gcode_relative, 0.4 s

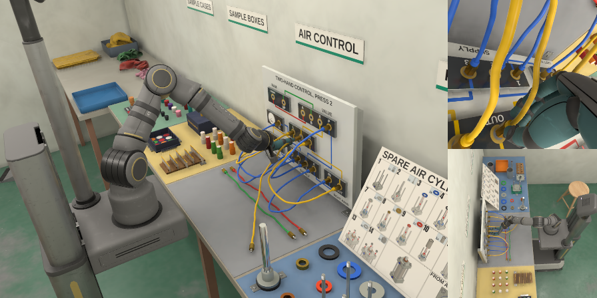R 616 24 179, 99 -7 -8, 0 77 -64, 10, tips 13 27 104, 18 50 105, 4 49 105. Base. Camera -86 -1079 881, 34 81 -48, 89 -44 -12

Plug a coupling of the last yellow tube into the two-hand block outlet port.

G91 G1 X4.0 Y-0.7 Z1.7 A0.0 B0.0 C0.0 S1.0
M100 (thumb) 0.7 7.8 -2.5
M100 (index) -0.5 -4.9 -1.8
M100 (middle) 0.0 -3.0 -1.0
